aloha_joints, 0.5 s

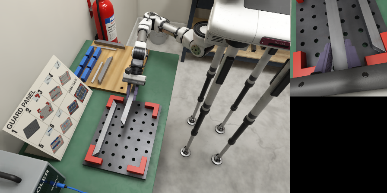R joints 29 87 -81 131 -95 51 12, 524 379 117, -4 75 -66, 100 5 0, 25. Torso joints 618. Base. Camera 280 952 999, 16 -55 -82, -96 -29 0
[0.502, 1.524, -1.406, 2.282, -1.653, 0.893, 0.203, 0.23, 0.618, 0.000, 0.000, 0.000]

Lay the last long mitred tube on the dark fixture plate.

[0.151, 1.583, -1.435, 2.223, -1.897, 0.921, 0.570, 0.00, 0.618, 0.000, 0.000, 0.000]
